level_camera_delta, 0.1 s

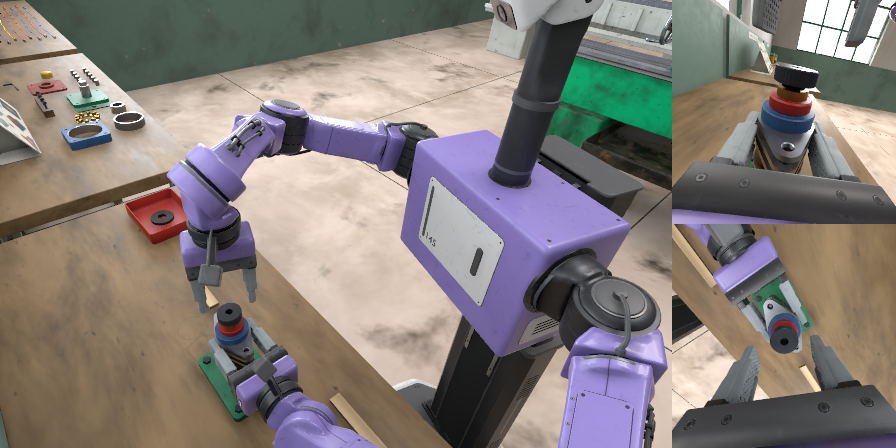R -146 498 446, 0 100 0, -94 0 -33, 62. L -146 602 446, -63 0 77, 77 0 63, 58. Base. Camera 718, 3 62 79, 100 -4 0

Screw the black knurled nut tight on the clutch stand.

R502533500500484500500 L500510500500500500490 B500500500
